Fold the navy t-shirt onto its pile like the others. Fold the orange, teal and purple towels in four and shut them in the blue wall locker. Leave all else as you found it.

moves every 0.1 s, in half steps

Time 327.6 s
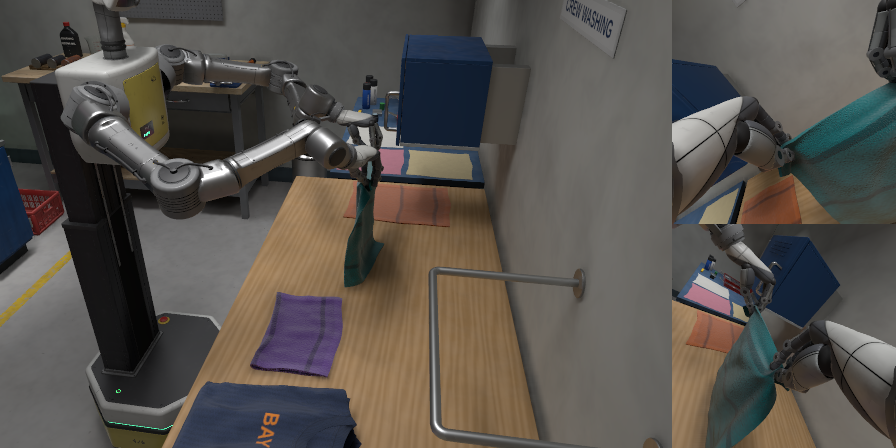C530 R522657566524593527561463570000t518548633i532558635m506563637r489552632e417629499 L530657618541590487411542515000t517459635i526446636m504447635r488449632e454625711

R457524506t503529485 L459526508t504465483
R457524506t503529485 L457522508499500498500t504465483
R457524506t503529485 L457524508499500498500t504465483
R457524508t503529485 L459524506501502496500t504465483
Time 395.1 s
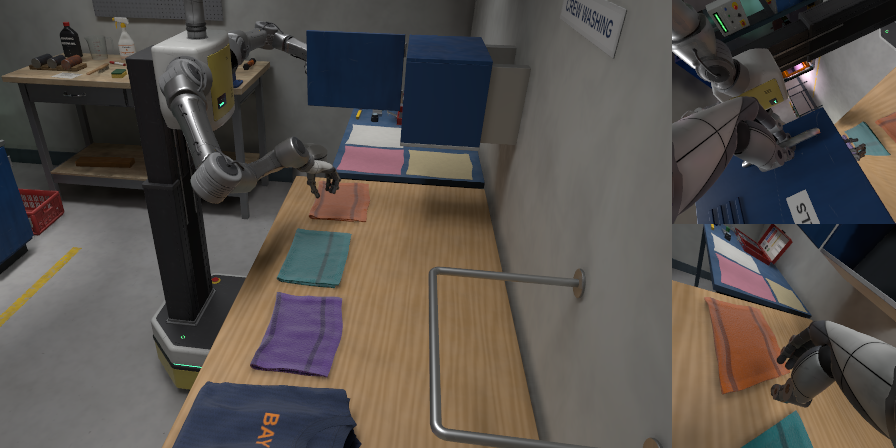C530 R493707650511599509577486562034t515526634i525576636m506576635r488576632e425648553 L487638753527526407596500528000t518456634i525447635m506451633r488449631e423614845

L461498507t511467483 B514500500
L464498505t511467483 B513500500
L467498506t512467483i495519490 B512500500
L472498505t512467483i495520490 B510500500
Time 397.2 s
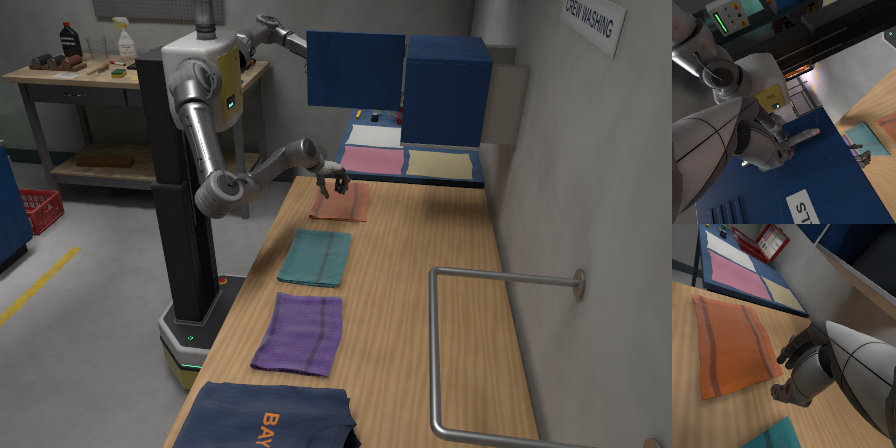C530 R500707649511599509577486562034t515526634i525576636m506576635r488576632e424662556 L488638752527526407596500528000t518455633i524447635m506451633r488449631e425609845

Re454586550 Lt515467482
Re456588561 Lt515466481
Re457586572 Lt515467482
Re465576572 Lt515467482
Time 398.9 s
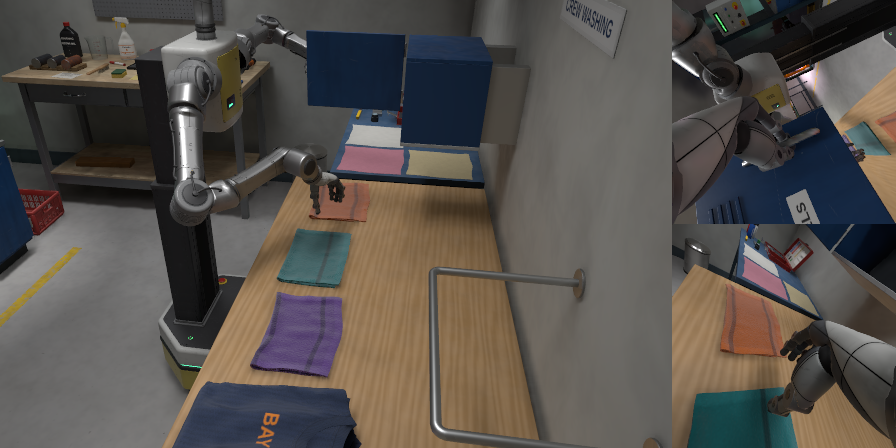C530 R494709629507599508560490579072t511507634i525596636m506595635r488596632e405668555 L488638752527526407596500528000t518455633i524446635m506451633r488449631e425609845

R479516429495472503500e493428453 Lt515467482
R480518431495472503500e497438464 Lt515467482
R481520435495472503500 L493498502t515467482
R484522440495472503500 Lt515467482
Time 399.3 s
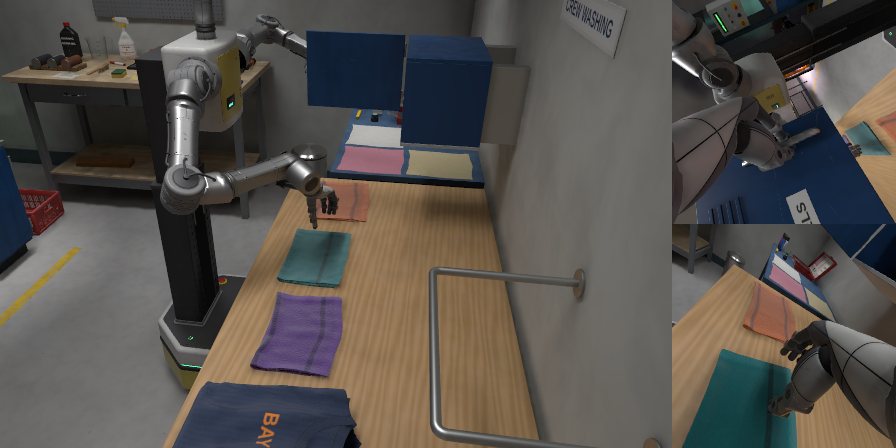C530 R490714614504600505542493590073t511506634i525596636m506596635r488596632e404654546 L488638752527526407596500528000t518455633i524446635m506451633r488449631e425609845

R487524443495472503500 Lt515467482
R491528446495474505500 Lt515467482
R492536449495474505500 Lt515467482
R491548452495476503500 Lt515467482
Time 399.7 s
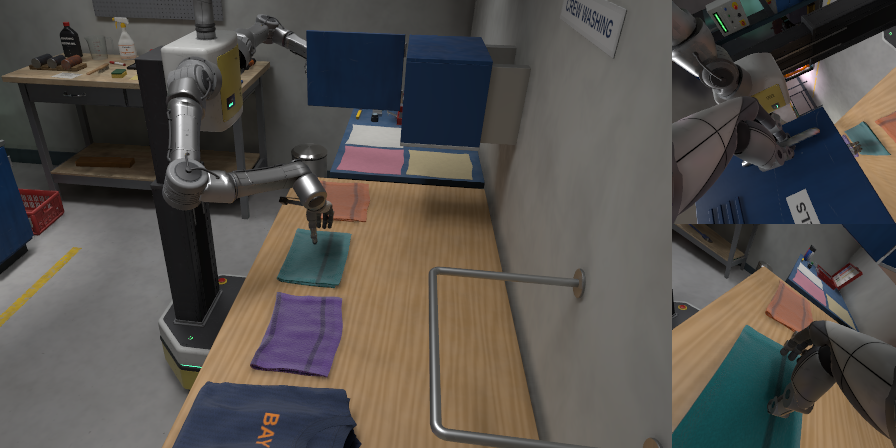C530 R488721602501600503524497597073t511506634i525596636m506596635r488596632e406649544 L488638752527526407596500528000t518455633i524446635m506451633r488449631e425609845

R493554461496482501500 Lt515467482
R494554476496486501500 Lt515467482i495522489
R495544488496492501500 Lt515467482
R496530499498496500500 Lt515467482
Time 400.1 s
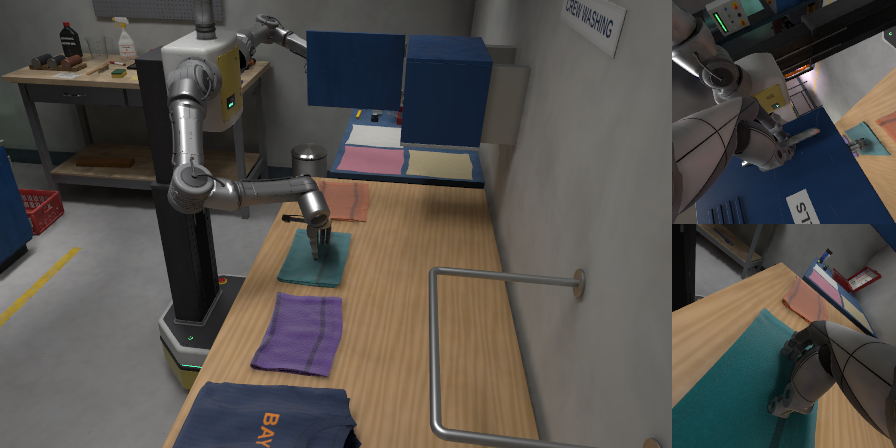C530 R488732598500600501515499599073t511506634i525596636m506596635r488596632e409653546 L488638752527526407596500528000t518454633i525446635m506451633r488449631e425609845

R498518501 Lt515467482i495522488
R498512501 Lt515467482
R498510500 Lt515467482
R496508499 Lt515467482i496521489
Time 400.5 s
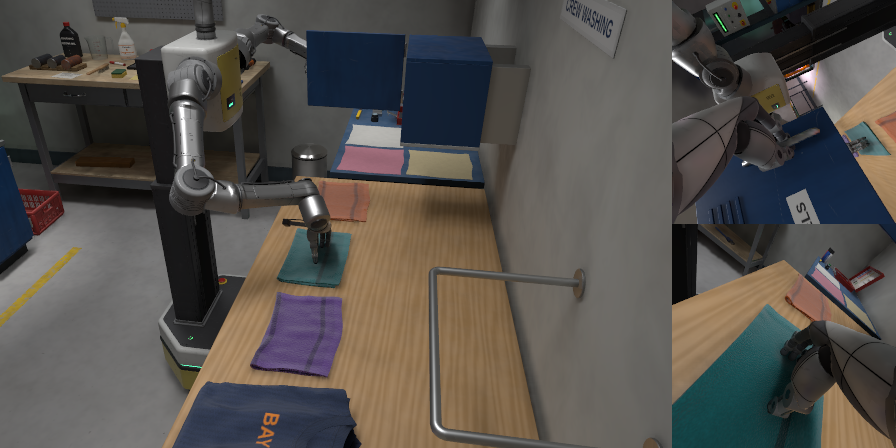C530 R488735598500600501514499599074t511506634i525596636m507596635r488596632e409655548 L488638752528526407596500528000t518455633i524446635m506451633r488449631e425609845

R496506499 Lt515467482
L493498502500500500500t515467482
Rm500501501 Lt515467482
Lt515467482
Rt500500499i500500499 Lt515467482
Rt500502500i500498500m500497501r500497500 Lt515467482
Rt501505500i500495500m500495500r500496500 Lt515467482
Rt501506500i500494500r500496500 Lt515467482
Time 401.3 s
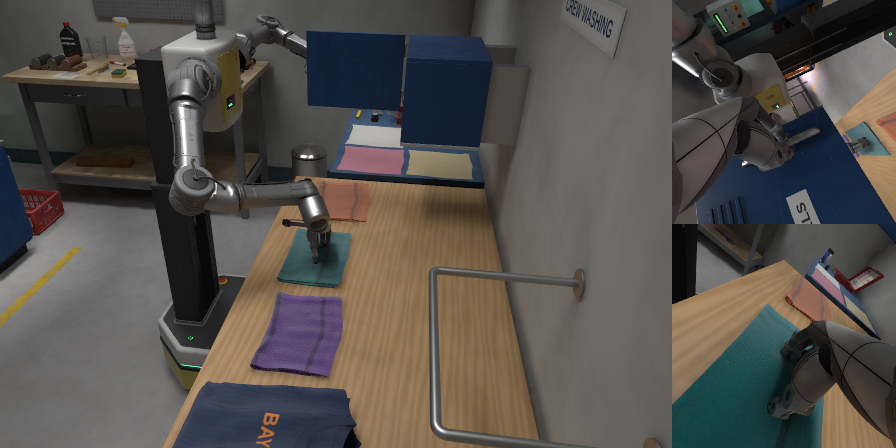C530 R488735598500600501514499599073t511506634i525595635m507595635r488594632e409655548 L488638752527525407596500528000t518455633i524446635m506451633r488449631e425609845

Rm500495500r500495500 Lt515467482
Rt501505500i500495500m500495500r500495500 Lt515467482
Rt501506500i500494500m500495500r500495500 Lt515467482
Rm500495500r500495500 Lt515467482
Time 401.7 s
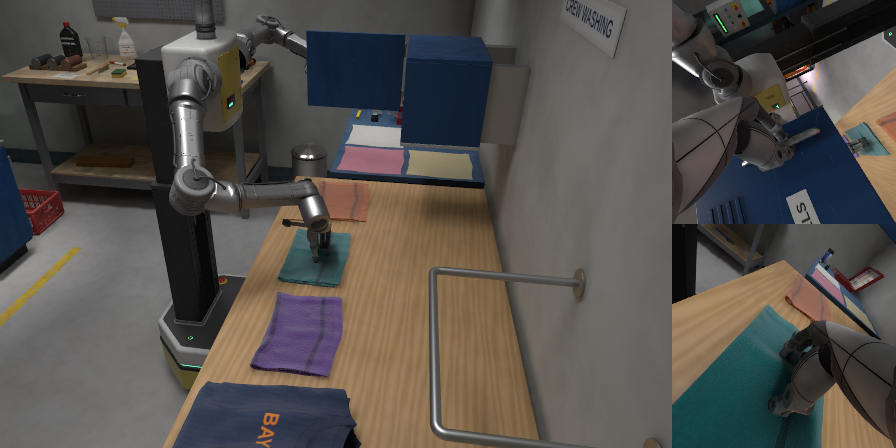C530 R488735598500600501514499599064t512510634i525590635m507590635r488588632e409655548 L488638753527525407596500528000t518455633i524446635m506451633r488449631e425609845

Rt501506500i500495500m500495500r500495500 Lt515467482
Ri500495500m500495500r500495500 Lt515467482
Rt501505500i500495500r500495500 Lt515467482
Rt501505500i500495500m500496500r500495500 Lt515467482
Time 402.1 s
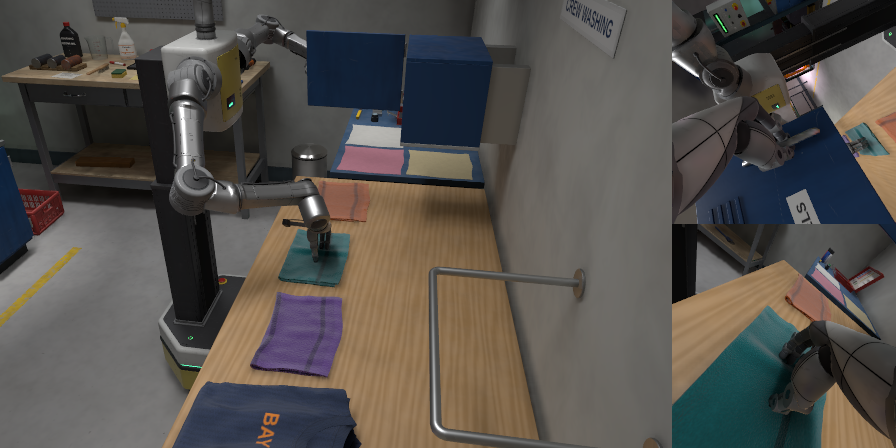C530 R488735598500600501514499599057t512513634i525586635m507586635r488582632e409655548 L488638753527525407596500528000t518455633i524446635m506451633r488449631e425609845

Rt501505500i500495500m500496500r500494500 Lt515467482
Rt501505500i500495500m500496500r500494500 Lt515467482
Rt501505500i500495500m500496500r500494500 Lt515467482
Rt501505500i500495500m500496500r500494500 Lt515467482
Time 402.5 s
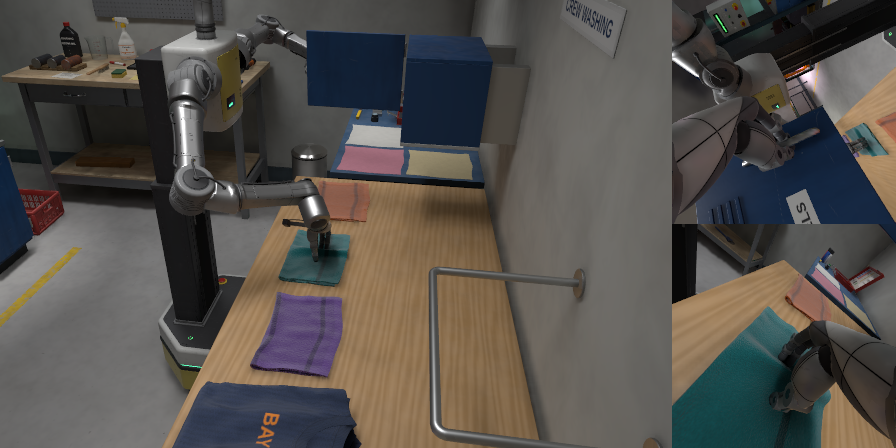C530 R488735598500600501514499599051t513515634i525583635m507582635r489576632e409655548 L488638752527525407596500528000t518455633i524446635m506451633r488449631e425609845

Ri500495500m500496500r500494499 Lt515467482
Rt501505501i500495500m500496501r500494499 Lt515467482
Rt501505501i500495500m500496501r500494500 Lt515467482
Rt501506500i500495500m500496501r500495500 Lt515467482
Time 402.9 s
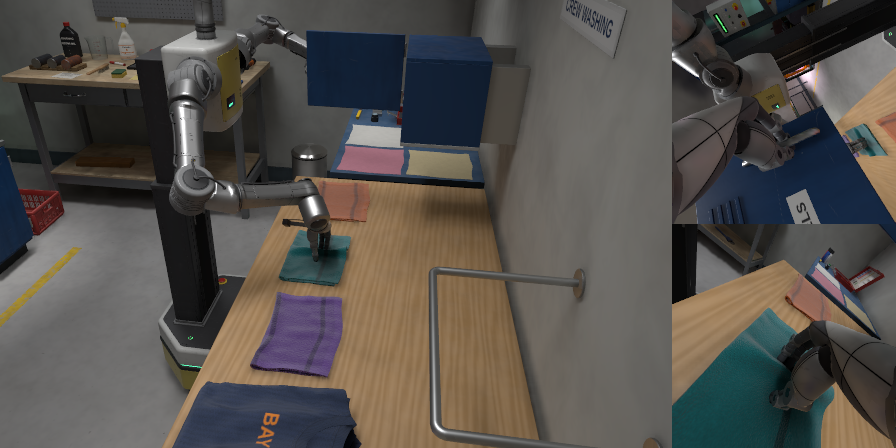C530 R488735598500600500514499599044t513517634i525578635m507577635r489569631e409655548 L488638752527526407596500528000t518455633i524446635m506451633r488449631e425609845

Rt501507500i500495500m500495500r500495500 Lt515467482
Rt501507500i500495500m500495500r500494500 Lt515467482
Rt501507500i500495500m500495500r500494500 Lt515467482
Rt501508500i500494500m500495500r500494500 Lt515467482
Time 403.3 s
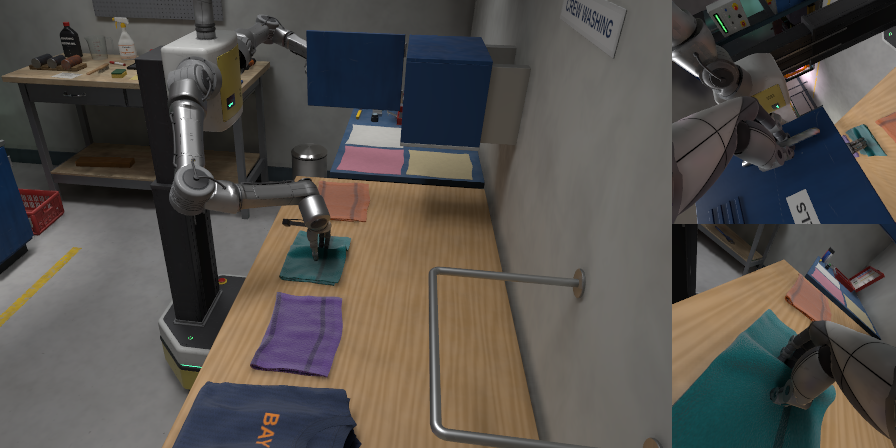C530 R488735598500600500514500599035t514521635i525573636m507571635r489563632e409655548 L488638752527525407596500528000t518455633i524446635m506451633r488449631e425609845

Rt501508500i500494500m500495500r500493499 Lt515467482
Rt501508500i500494500m500496501r500493499 Lt515467482
R496506499t501509499i500494499m500496500r500494499 Lt515467482
Rt502509499i500494500m500495500r500494500 Lt515467482
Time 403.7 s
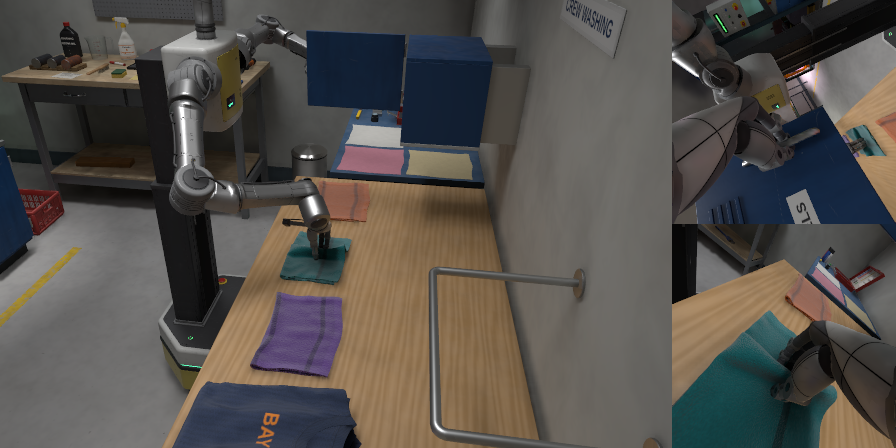C530 R488735598500600500514500599023t515526635i525567636m507565635r489556631e409655548 L488638752527525407596500528000t518455633i524446635m506451633r488449631e425609845

Rt501505499i499494500m500495500 Lt515467482
Ri499495500m500496500 Lt515467482
Ri500493499m500495500 Lt515467482
Ri500493499m500495500 Lt515467482
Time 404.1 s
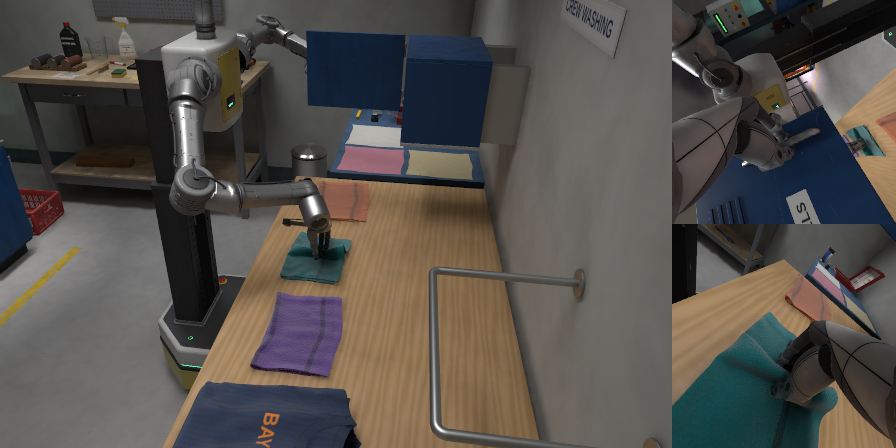C530 R488735598500600500514500599018t515528635i525562636m507561635r489553632e409655548 L488638753527525407596500528000t518455633i524446635m506451633r488449631e425609845

Ri500493499m500495500 Lt515467482
Ri499493500m500494500 Lt515467482
Ri499493499m500494499 Lt515467482
Ri499493498m500496499 Lt515467482
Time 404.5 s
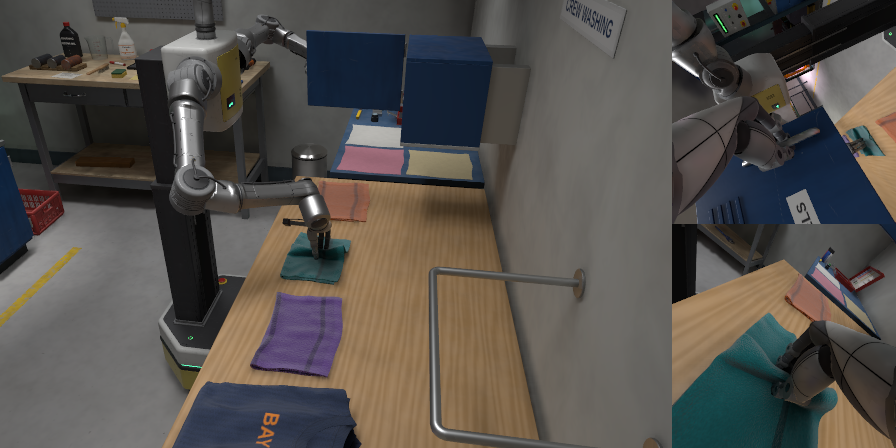C530 R488734598500600500514500599012t515527635i525556636m507556636r489552632e409655548 L488638753527525407596500528000t518455633i524446635m506451633r488449631e425609845

Rt502518497i498492497m499496498 Lt515467482
Rt503530491i497487494m499493496 Lt515467482
Rt505540485i495482491m499489494 Lt515467482
Rt505538484i495481491 Lt515467482
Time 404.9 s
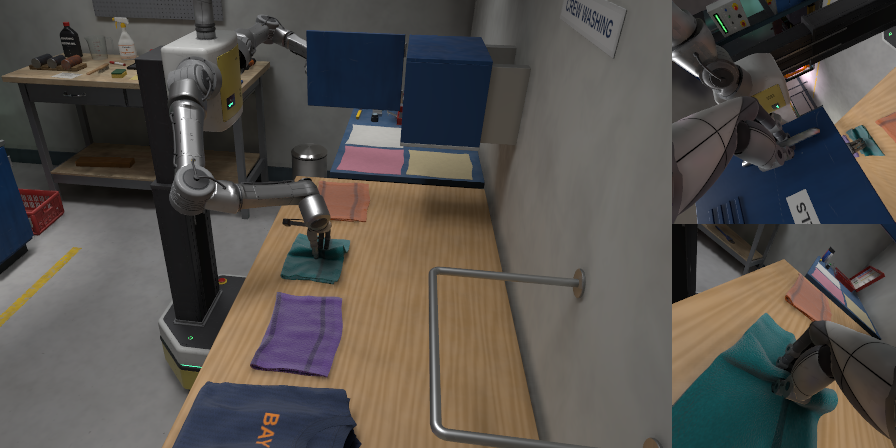C530 R488735598500600500514500599007t515531635i526553635m507555635r489553632e409655548 L488638752527526407596500528000t518455633i524446635m506451633r488449631e425609845

Rt505537485 Lt515467482
Rt505537485m497488495 Lt515467482
Rt505538485i494481491 Lt515467482
Rt505538485m498487494 Lt515467482
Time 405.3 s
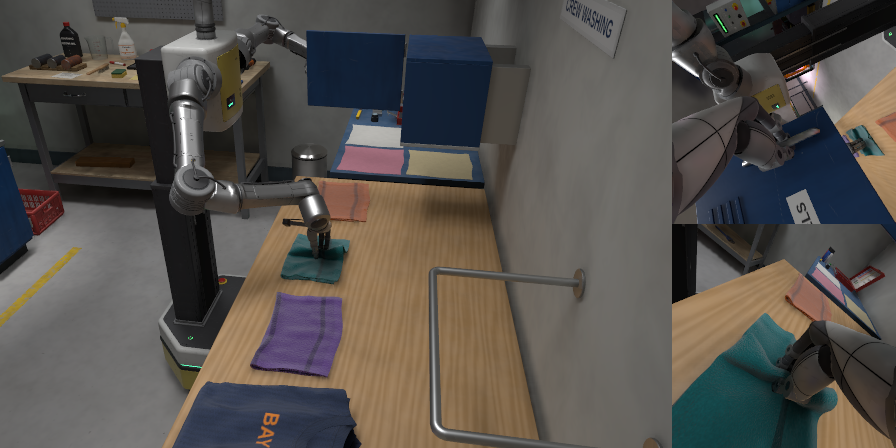C530 R488735598500600500514500599006t515531635i525553635m505554636r489553632e409655548 L488638752527525407596500528000t518455633i524446635m506451633r488449631e425609845

Rt505539485 Lt515467482
Rt505539484i494481490m501487494 Lt515467482
Rt505540484 Lt515467482
Rt505540484 Lt515467482
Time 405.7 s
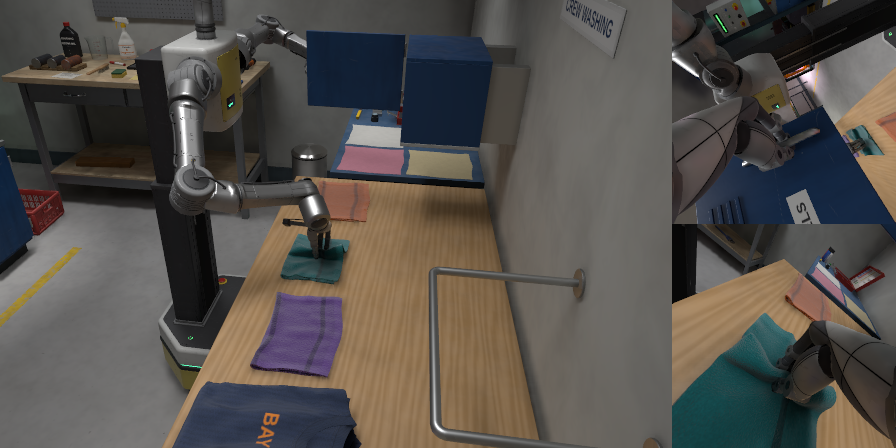C530 R488735598500600500515500599005t515532635i525552635m509554636r489553632e409655548 L488638752527525407596500528000t518455633i524446635m506451633r488449631e425609845

Rt505540484 Lt515467482
Rt505540484 Lt515467482
Rt505540484 Lt515467482
Rt505540484 Lt515467482
Rt505540483 Lt515467482
Rt505540483 Lt515467482
Rt505540483 Lt515467482
Rt505540483 Lt515467482
Rt505540483 Lt515467482
Rt505540483 Lt515467482
Rt505540483 Lt515467482
Rt505540483 Lt515467482
Rt505540483 Lt515467482
Rt505540483 Lt515467482
Rt505540483 Lt515467482
Rt505540483 Lt515467482
Rt505540483 Lt515467482
Rt505540483 Lt515467482
Rt505540483 Lt515467482
Rt505540483 Lt515467482
Rt505540483 Lt515467482
Rt505540483 Lt515467482
Rt505540483 Lt515467482
Rt505540483 Lt515467482
Rt505540483 Lt515467482
Rt505540483 Lt515467482
Rt505540483 Lt515467482
R494504499t505540483 Lt515467482
R494500499t505540483 Lt515467482
R494498500t505540483 Lt515467482
R496496501t505540483 Lt515467482
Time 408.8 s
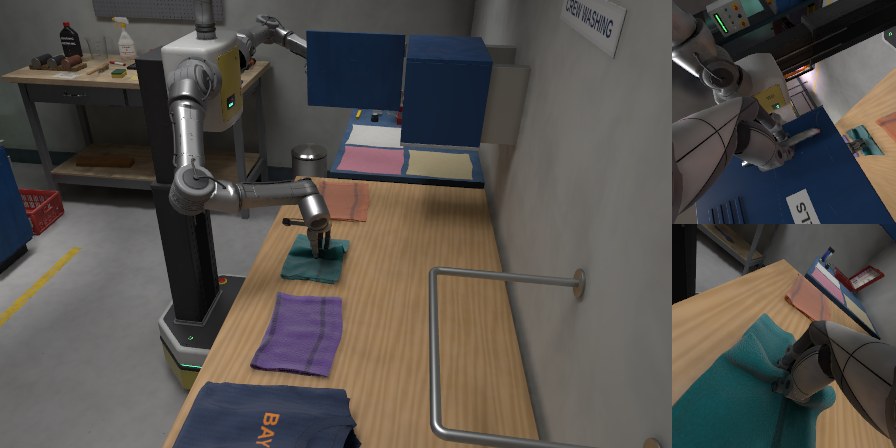C530 R488734598500600500515500599005t515532635i525552635m509554636r489553632e409655547 L488638752527526407596500528000t518454633i524446635m506451633r488449631e425609845

R496492499500500500500t505540483 Lt515467482
R496488499t505540483 Lt515467482
R496488501t505540483 Lt515467482
R498482501t505540483 Lt515467482
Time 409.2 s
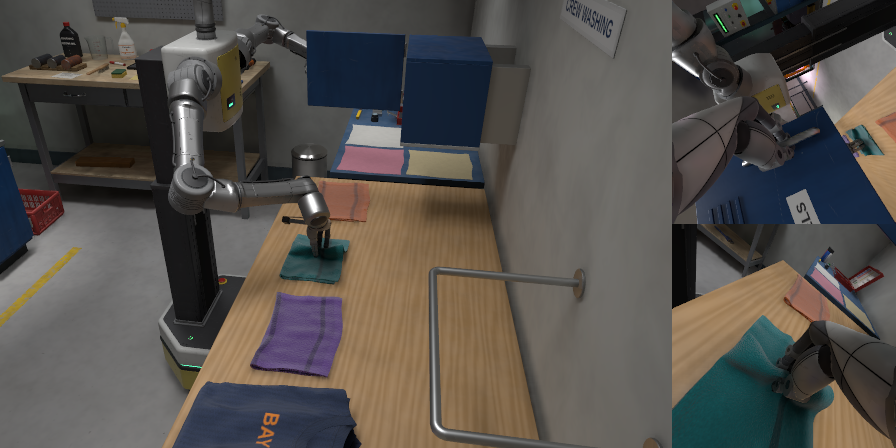C530 R488732598500600500515500599005t515532635i525552635m509554637r489553632e409654547 L488638752527526407596500528000t518454633i524446635m506451633r488449631e425609845

R498474500t505540483 Lt515467482
R498466500t505540483 Lt515467482
R498460500t505540483 Lt515467482
R498456500t505540483 L493498502t515467482
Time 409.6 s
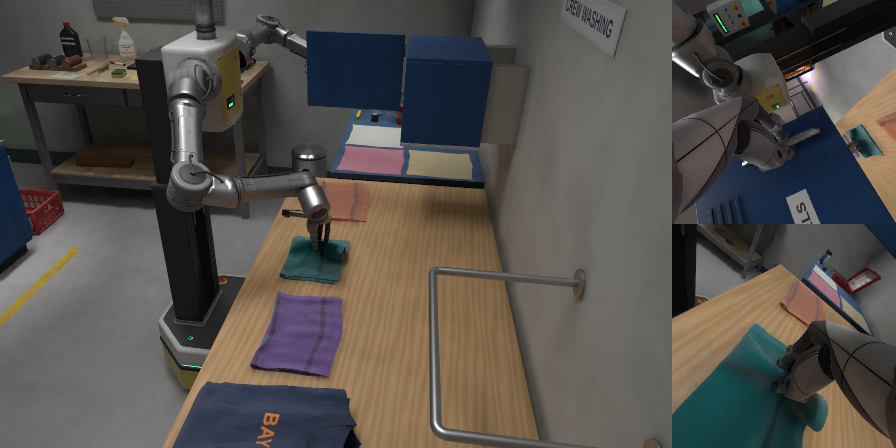C530 R488726598500600500515500599005t515532635i525552635m509555637r489553632e408650545 L488638752527526407596500528000t518454633i524446635m506451633r488449631e425609845

R500456500t505540483 Lt515467482
R500456500t505540483 Lt515467482
R500456500t505540483 Lt515467482
R500456500t505540484 Lt515467482
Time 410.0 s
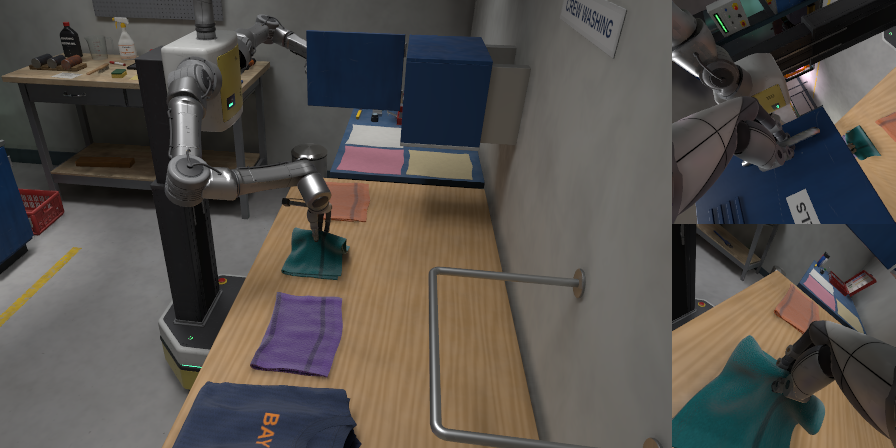C530 R488717598500600500515500599005t515532635i525552635m509555637r489553632e408645543 L488638752527526407596500528000t518454633i524446635m506451633r488449631e425609845

R500456500t505540484 Lt515467482
R502456499502504500500t505540484 Lt515467482
R504456499502510499500t505540483 Lt515467482
R506456500504512499500t505540483 Lt515467482
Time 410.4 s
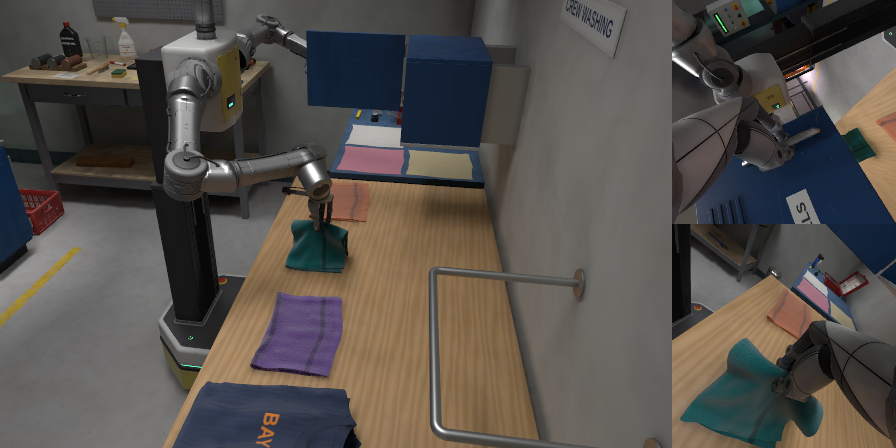C530 R490708598501600501518499598005t515532635i525552635m509555637r489553632e408640541 L488638752527526407596500528000t518454633i524446635m506451633r488449631e425609845

R509456498504514499500t505540483 Lt515467482
R515456498504514499500t505540483 Lt515467482
R517456498502514499500t505540483 Lt515467482
R517456496502514499500t505540483 Lt515467482
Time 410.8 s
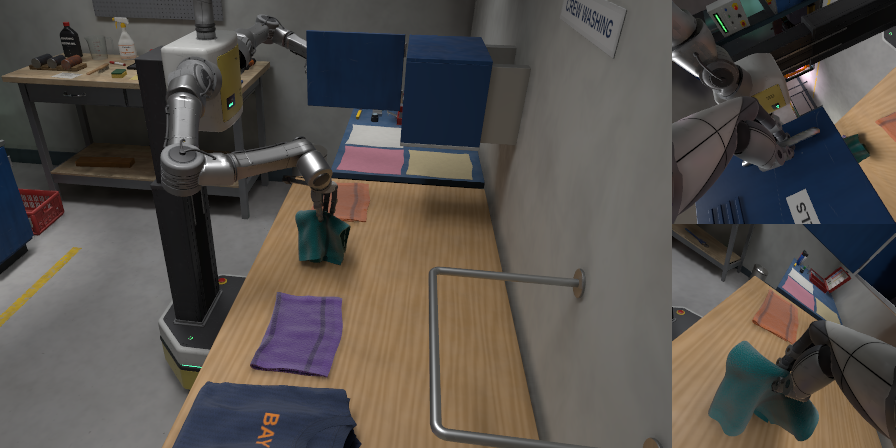C530 R493699597501600503528497596005t515532635i525552635m510555637r489553632e407636540 L488638752527526407596500528000t518454633i524446635m506451633r488449631e425609845

R515460498502512499500t505540483 Lt515467482
R511470499502510499500t505540483 Lt515467482
R507480498502508500500t505540483 Lt515467482
R502488499t505540483 Lt515467482
